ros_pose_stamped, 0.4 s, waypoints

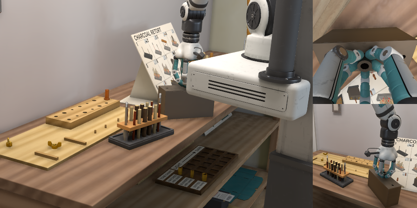R 508 -279 121, 0 0 -100, 100 7 0, 19, tips 0 -17 145, 15 -6 146, 10 14 146, -10 15 146, -17 -5 146. Base. Camera -531 1188 580, 60 -75 -29, -77 -64 6
pose: {position: {x: 0.5084, y: -0.2794, z: 0.1212}, orientation: {x: -0.682, y: -0.732, z: -0.001, w: 0.000}}
gripper: {position: 0.0187}
thumb: {thumb_x: 0.0000, thumb_y: -0.0167, thumb_z: 0.1454}
index: {index_x: 0.0154, index_y: -0.0060, index_z: 0.1457}
middle: {middle_x: 0.0096, middle_y: 0.0138, middle_z: 0.1458}
ring: {ring_x: -0.0104, ring_y: 0.0154, ring_z: 0.1457}
little: {little_x: -0.0169, little_y: -0.0052, little_z: 0.1462}
base: {forward: 0.0000, left: 0.0000, turn_left: 0.000}

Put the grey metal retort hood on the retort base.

pose: {position: {x: 0.5092, y: -0.2788, z: 0.1234}, orientation: {x: -0.681, y: -0.732, z: -0.002, w: 0.000}}
gripper: {position: 0.0040}
thumb: {thumb_x: 0.0000, thumb_y: 0.0034, thumb_z: 0.1320}
index: {index_x: -0.0116, index_y: 0.0049, index_z: 0.1248}
middle: {middle_x: -0.0082, middle_y: -0.0108, middle_z: 0.1243}
ring: {ring_x: 0.0066, ring_y: -0.0107, ring_z: 0.1246}
little: {little_x: 0.0137, little_y: 0.0040, little_z: 0.1234}
base: {forward: 0.0000, left: -0.0001, turn_left: 0.000}
